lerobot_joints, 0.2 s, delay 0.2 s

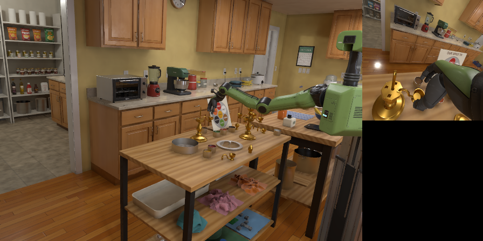R joints 54 45 52 -82 58, 575 -657 216, 20 -1 -98, 7 -100 3, 58, tips 15 10 125, 24 83 126, 6 83 125, -10 40 66. Torso joints 754. Base. Camera 982 1191 640, -10 -96 -26, -99 9 5
{"j1.pos": 53.9, "j2.pos": 45.0, "j3.pos": 51.7, "j4.pos": -81.8, "j5.pos": 58.1, "grip.pos": 61, "thumb_x.pos": 14.7, "thumb_y.pos": 9.7, "thumb_z.pos": 124.8, "index_x.pos": 24.1, "index_y.pos": 82.9, "index_z.pos": 125.6, "middle_x.pos": 6.3, "middle_y.pos": 83.2, "middle_z.pos": 125.2, "ring_x.pos": -10.0, "ring_y.pos": 40.3, "ring_z.pos": 66.2, "t1.pos": 754.1, "forward.pos": 0.0, "left.pos": 0.0, "turn_left.pos": 0.0}

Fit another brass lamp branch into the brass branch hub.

{"j1.pos": 55.5, "j2.pos": 45.4, "j3.pos": 52.2, "j4.pos": -83.2, "j5.pos": 56.4, "grip.pos": 61, "thumb_x.pos": 14.7, "thumb_y.pos": 9.8, "thumb_z.pos": 124.9, "index_x.pos": 24.1, "index_y.pos": 82.9, "index_z.pos": 125.6, "middle_x.pos": 6.3, "middle_y.pos": 83.7, "middle_z.pos": 125.2, "ring_x.pos": -10.0, "ring_y.pos": 40.4, "ring_z.pos": 66.2, "t1.pos": 754.1, "forward.pos": -0.2, "left.pos": 0.0, "turn_left.pos": 0.0}
